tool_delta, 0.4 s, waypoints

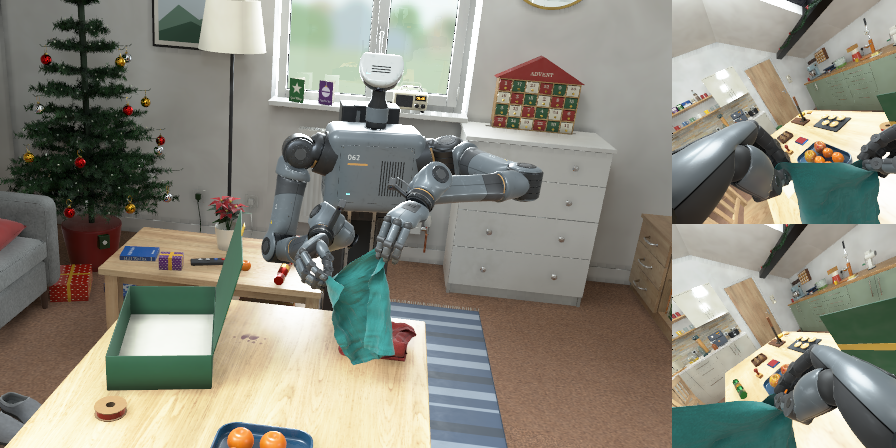R 24 637 1423, 48 42 -77, -84 -1 -54, 0, tips 19 44 122, 24 57 124, 6 55 124, -13 52 121. L 147 556 1386, -29 92 -25, 36 35 86, 0, tips 15 -46 120, 24 -54 124, 6 -55 124, -13 -50 121. Base. Camera 917, 2 34 94, 100 -7 0

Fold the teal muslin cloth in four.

R493500500501502502500t502522489i499485494m500493497r500500500 L508496493496495506500t505480489i499516493m500509496r500501500 B500500500
